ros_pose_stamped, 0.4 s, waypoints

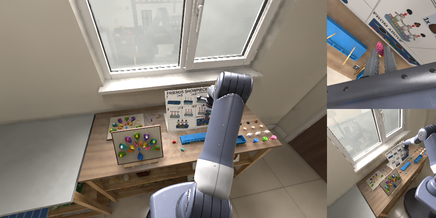R 546 -258 114, 0 -1 -100, 87 -50 0, 13. Base. Camera 21 138 785, 69 -12 -71, -17 -98 0
pose: {position: {x: 0.5461, y: -0.2583, z: 0.1142}, orientation: {x: 0.865, y: 0.502, z: -0.001, w: 0.003}}
gripper: {position: 0.0130}
base: {forward: 0.0000, left: 0.0000, turn_left: 0.000}

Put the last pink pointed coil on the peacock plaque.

pose: {position: {x: 0.5518, y: -0.1111, z: 0.1137}, orientation: {x: 0.758, y: 0.653, z: 0.001, w: 0.001}}
gripper: {position: 0.0084}
base: {forward: -0.0001, left: 0.0002, turn_left: 0.000}
